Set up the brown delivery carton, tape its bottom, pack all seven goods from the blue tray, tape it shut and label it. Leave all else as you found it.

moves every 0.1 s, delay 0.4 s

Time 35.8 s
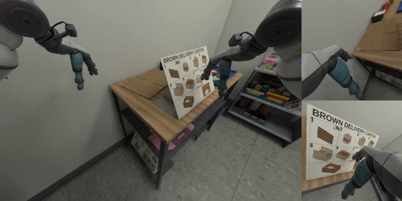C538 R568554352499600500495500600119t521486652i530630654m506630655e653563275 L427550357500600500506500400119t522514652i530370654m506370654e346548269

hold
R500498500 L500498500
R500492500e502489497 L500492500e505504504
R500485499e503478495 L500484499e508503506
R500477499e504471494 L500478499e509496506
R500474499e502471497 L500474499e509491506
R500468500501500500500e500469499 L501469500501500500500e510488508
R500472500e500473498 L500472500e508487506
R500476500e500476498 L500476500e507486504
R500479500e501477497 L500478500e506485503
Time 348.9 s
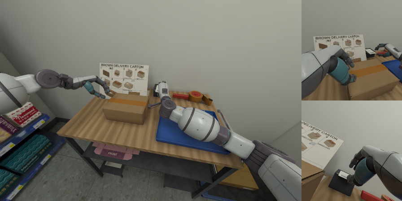C538 R517603415495558581510419558028t521534653i530582654m506582654e615608293 L427586380559581503481518403027t521466653i530418655m506418654e336544253

Re509472512
Re507472512
Re506473512
Re505475510
hold
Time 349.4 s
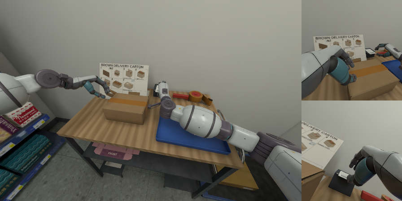C538 R517603415495558581510419558028t521534653i530582654m506582654e619598298 L427586380559581503481518403027t521466653i530418655m506418654e336543253

hold
R500501499
hold
hold
R500511506e497502501
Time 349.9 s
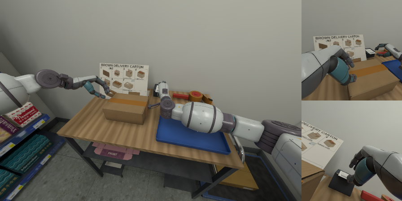C538 R517602415495558582510419558028t521534653i530582654m506582654e621586303 L427586380559581503481518403027t521466653i530418655m506418654e336544253

R499521511e494506502
R499526515e491509502
R500522516e491509502
R501515517e493505503
R501509516e494502504
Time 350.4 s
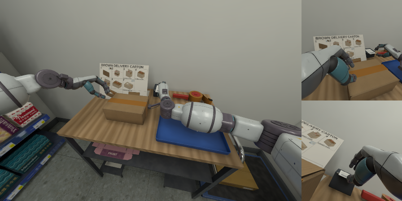C538 R517604416495558581510419558028t521534653i530582654m506582654e621586303 L427586380559581503481518403027t521466653i530418655m506418654e336544253

R502502517e495499504
R504500517e496497504
R503500511
hold
hold
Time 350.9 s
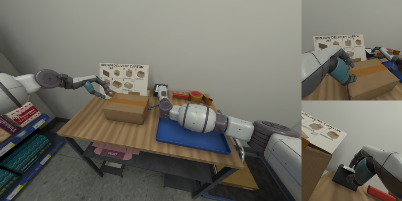C538 R517613424495558581510419558028t521534653i530582654m506582654e616589305 L427586380559581503481518403027t521466653i530418655m506418654e336543253

R500500500t500502500i500499500m500499500
Rt500505500i500496500m500495500
Ri500496500
Rt500504500i500495500m500495500
Rt500504500i500495500m500495500
Ri500495500m500495500
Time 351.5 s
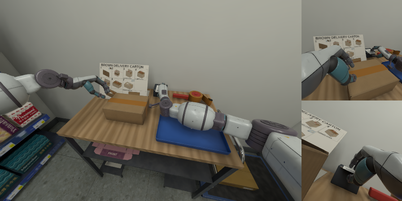C538 R518613429496558581510419558027t521535653i530582654m506582654e615589306 L427586380559581503481518403027t521466653i530418655m506418654e336544253

Rt500504500i500495500m500495500
Rt500504500i500495500m500501500
Rt500504500i500495500m500501499
Rt500504500i500495500
Rt500502500i500499500
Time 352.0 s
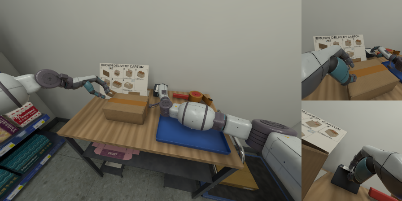C538 R518613429496558581510419558013t522541653i530574655m506575655e615589306 L427586380559581503481518403027t521466653i530418655m506418654e336544253

Rt500504498i500496498m500498499
Rt501509497i500493497m500496499
Rt501512496i500490496m500495499
Rm500496499
Ri499489496m500496498
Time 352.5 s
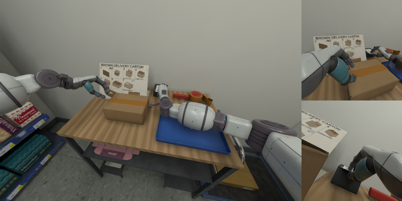C538 R518613428495558581510419558007t522545653i530570655m506575654e615589306 L427586380559581503481518403027t521466653i530418655m506418654e336544253

Rt500506498
hold
hold
R500501500
R500499500
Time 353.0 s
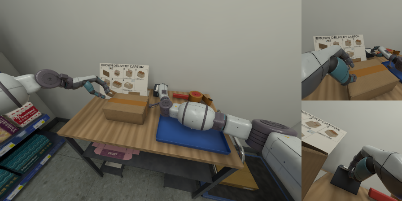C538 R518613429496558582510419558000t522550651i530569655m506573654e615589306 L427586380559581503481518403027t521466653i530418655m506418654e336544253

R500498500
R500497500t500507498i500489496
Rm500498500
hold
hold
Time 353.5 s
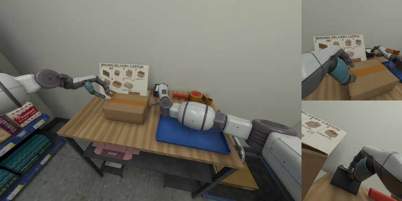C538 R518612429496558581510419558000t522550652i530569654m506571653e615589306 L427586380559581503481518403027t521466653i530418655m506418654e336544253

Rt500508497
hold
R499496498
R499491495i499490496
R498486492
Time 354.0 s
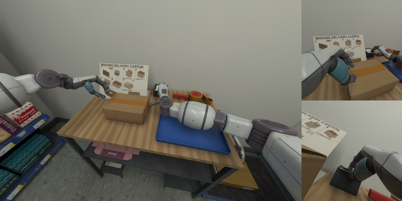C538 R518612429496558581510419558000t522550652i530567654m506570653e615588306 L427586380559581503481518403027t521466653i530418655m506418654e336544253

R499483491t501507498i499492497m500498499
R499481491e506490500
R498476489e507488501
R496471487e507487501
R494469484e506488502
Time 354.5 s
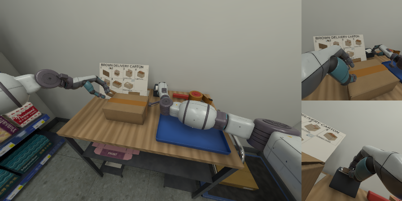C538 R517608427495558581510419558000t521551651i530565653m506570653e616588306 L427586380559581503481518403027t521466653i530418655m506418654e336544253

R492467485500496500500e509485500
R490471488499489499500e516481496
R488474491498483499500e521478493
R486476492498480499500e521476493
R483477491498479499500e518477494
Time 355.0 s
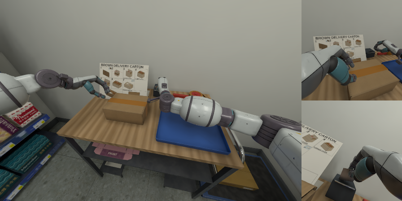C538 R515594420495558581510419558000t521550652i529565653m505570653e619582306 L427586380559581503481518403027t521466653i530418655m506418654e336543253

R481477490498479499500e516477495
R479481488498478499500e513478496
R478485486498478500500e512479496
R478487484497479500500
R478491483497479499500
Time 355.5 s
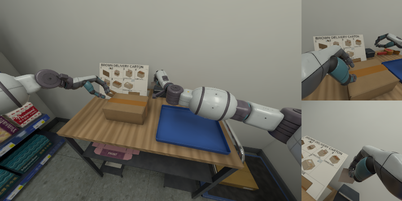C538 R507582415473560575490421560000t521550652i529565653m505570653e627572304 L427586380559581503481518403027t521466653i530418655m506418654e336544253

R478495482498479499500
R477498481498478499500m501497499
R476499480497479500500
R475500479497479500500
R473502476497479499500
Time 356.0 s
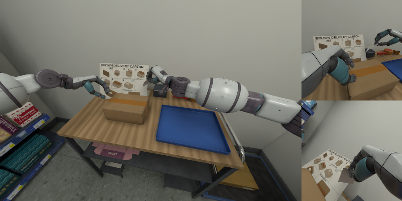C538 R495575406451564559468423556000t521550652i529565653m505570653e632561303 L427586380559581503481518403027t521466653i530418655m506418654e336544253

R473503476498479499500
R473502477498479499500
R473504477497479499500
R472502477497479499500
R472503477497479498500e476485518
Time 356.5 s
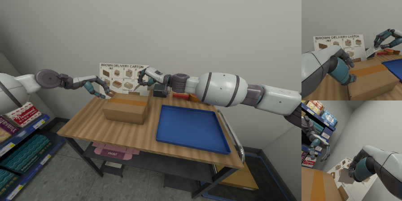C538 R482575394434566536449426543000t521550652i529565653m506570653e631553306 L427586380559581503481518403027t521466653i530418655m506418654e336544253

R472503477498479498500e473488519
R472503477498479498500
R477503482498483499500
R488501490
hold
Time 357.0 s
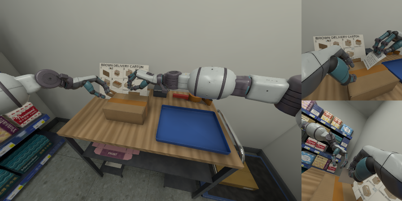C538 R468576381428569509435428524000t521550652i529565653m506570653e622545313 L427586380559581503481518403027t521466653i530418655m506418654e336544253

hold
hold
R492509500494505501500 L501502500
R486518498490509502500t503508498i500493498m500496498 L502503499
R491524496491508502500 L503505499
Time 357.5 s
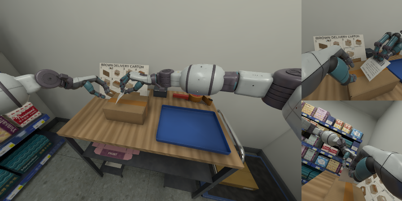C538 R461577374428570495430429513000t521550652i529565653m506570653e614542319 L427586380559581503481518403027t521466653i530418655m506418654e336544253

R503521497495505501500 L503504499
R512520497 L504503499
R515520497500501501500 L504502499
R515521497501501502500 L503503499
R513520498 L502504499
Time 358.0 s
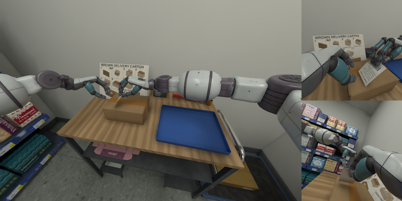C538 R458584373427568494434430527000t521550652i529565654m506569653e613547319 L428588380559581503481518403027t521466653i530418655m506418654e336544253

R509519498501500503500 L502504499
R507516498501500504500 L502504499
R505512498 L502503500
hold
R500500500
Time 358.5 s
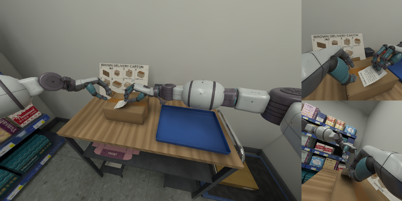C538 R464594372425566495436429528000t521550652i529565654m506569653e618557315 L429589379559581503481518403027t521466653i530418655m506418654e336544254

hold
hold
L520507497
L540514493e506497515
L546520492
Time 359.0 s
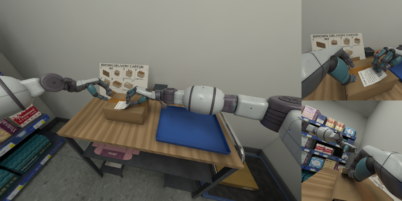C538 R466597372423563496438427528000t521550652i529565654m506569653e620564312 L430590379559581503481518403027t521466653i530418655m506418654e336545254

L536518495
L521517496
R499500500 L510513497
L502512498
L501510500
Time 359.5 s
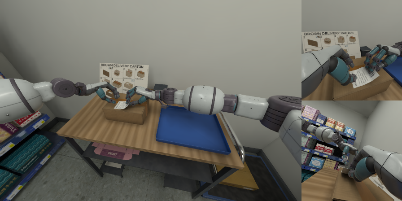C538 R466597372423564496438427528000t521550652i529565654m506569653e620564312 L442594377559581503481518403027t521466653i530418655m506418654e338544259

hold
hold
Lm500499501
hold
hold
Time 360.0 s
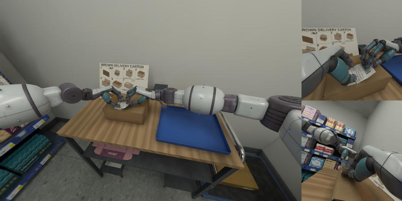C538 R466597372423564496438427528000t521550652i529565654m506569653e620564312 L448601376559581504481518403027t522466653i530418655m506419654e340546262

Rt501505499i500496499m500498500 L501504500t499501500m500498501
Rt501500500i500499500m500499500
R501499500t500499500i500501500m500501500 L501505500t499501501
Rt500501500i500499500m500500499
R503500500t500501500i500500499
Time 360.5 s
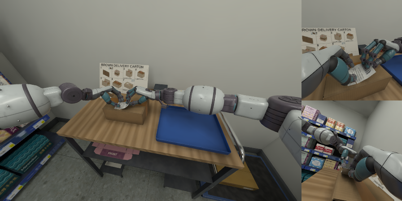C538 R466597372423564496438427528000t521550652i529565654m506569653e620564312 L448601376559581504481518403027t522466653i530418655m506419654e340546262

R506500500t501500500m500501500 Lt498502500m500498501
R512500499t501497499i500504499m500504500
R518498497t501492499i500511500m500509500 Lm499498501
R522498496t502486499i500514501m500512501 Lt497503500
R523496496t502494500i500504501m500502501 Lt496503500m499498501
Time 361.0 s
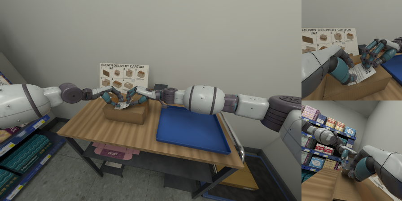C538 R467597372423564496438427528000t520548653i530566654m506570653e620564312 L448601376559581504481518403026t522465653i530418655m506418654e340546262

R526495496t501495500i500502501m500502501 Lm500500501
R529494495t500497501i500504500m500504501
R534491494t499494501i500509500m500509501 Lt496503501
R538487494t499492501i500510500m500510500 Lt495503501
R541485493t500490500i500511500m500511500
